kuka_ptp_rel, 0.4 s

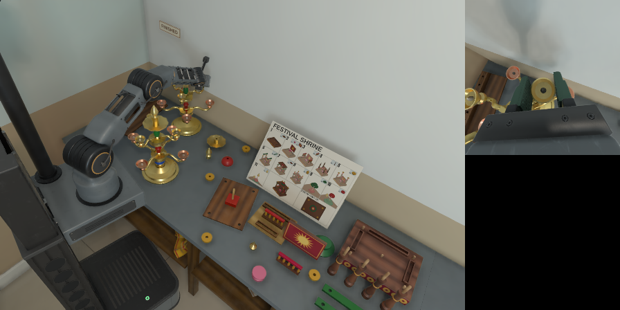R joints -20 60 56 53 22 115, 741 308 1031, 58 53 -61, 67 -74 0, 39. Torso joints 575. Base. Camera -87 -790 1879, 51 50 -70, 76 -64 9

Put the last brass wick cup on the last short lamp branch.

PTP_REL {A1 -0.05, A2 0.69, A3 0.15, A4 1.49, A5 -0.47, A6 -1.58}
GRIP(53.0)
